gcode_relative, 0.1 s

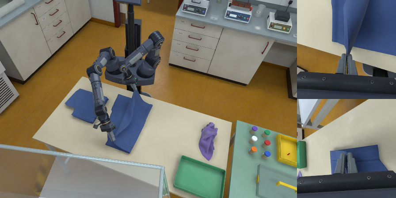R 788 -8 75, 55 43 -72, -20 -76 -61, 5. L 367 89 164, 10 41 -91, -22 -88 -42, 3. Base. Camera 1479 257 1410, -63 -3 -77, -10 99 5

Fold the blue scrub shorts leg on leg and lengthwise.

T1 G91 G1 X-0.2 Y-2.0 Z-0.7 A0.0 B0.0 C0.0 S7.0
T2 G91 G1 X-2.0 Y-9.6 Z-2.7 A-0.5 B0.0 C0.0 S0.0
